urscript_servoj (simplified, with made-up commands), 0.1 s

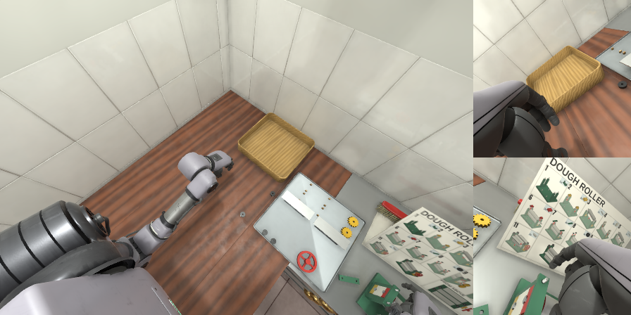R joints -1 27 92 14 -55 18, 480 -463 157, 0 -3 -100, 97 -24 1, 62, tips 15 -6 124, 25 99 125, 5 44 74, -11 40 66, -27 37 59. L joints -15 6 125 4 -73 4, 390 289 217, 0 0 -100, -100 0 0, 32, tips 15 -24 124, 23 -70 126, 5 -70 125, -11 -40 66, -27 -38 59. Torso joints 746. Base. Head 43 63. Camera 206 43 939, 33 31 -89, 68 -73 0
right: servoj([-0.0188, 0.4636, 1.6095, 0.2442, -0.9643, 0.3125])
right: rq_move(89)
right: set_thumb([0.015, -0.006, 0.124])
right: set_index([0.025, 0.099, 0.125])
right: set_middle([0.005, 0.044, 0.074])
right: set_ring([-0.011, 0.040, 0.066])
right: set_little([-0.027, 0.037, 0.059])
left: servoj([-0.2558, 0.1036, 2.1884, 0.0695, -1.2802, 0.0620])
left: rq_move(171)
left: set_thumb([0.015, -0.024, 0.124])
left: set_index([0.023, -0.070, 0.126])
left: set_middle([0.005, -0.070, 0.125])
left: set_ring([-0.011, -0.040, 0.066])
left: set_little([-0.027, -0.038, 0.059])
set_torso([0.746])
set_base([0.000, 0.000, 0.0000])
set_head([0.7531, 1.0988])

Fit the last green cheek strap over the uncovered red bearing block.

right: servoj([-0.0226, 0.4823, 1.6494, 0.2567, -1.0006, 0.3263])
right: set_index([0.025, 0.098, 0.125])
right: set_little([-0.027, 0.038, 0.059])
left: set_thumb([0.015, -0.023, 0.124])
left: set_index([0.023, -0.071, 0.125])
left: set_middle([0.005, -0.071, 0.125])
left: set_ring([-0.012, -0.040, 0.065])
set_base([0.000, 0.000, -0.0001])
